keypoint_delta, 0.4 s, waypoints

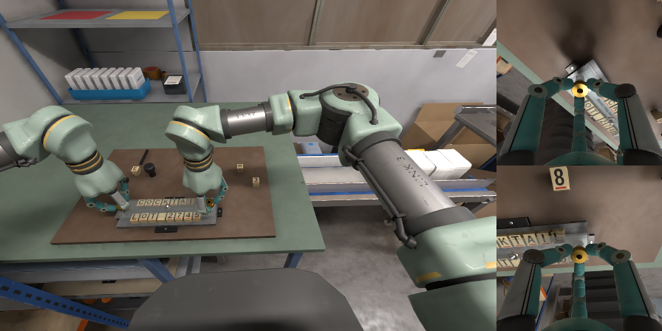R -107 453 310, 0 100 0, 84 0 -54, 24, tips 0 -20 146, 17 10 147, -17 10 146. L -344 452 301, 0 100 0, 9 0 100, 24, tips 0 21 146, 17 -9 147, -18 -10 147. Base. Head -3 45. Camera 1424, 0 71 71, 100 0 0

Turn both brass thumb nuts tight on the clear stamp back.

R500500500537500505463500494t500502499i494498498m503496498 L499500500524499469478500533t500498499i496502498m505501498 B500500500
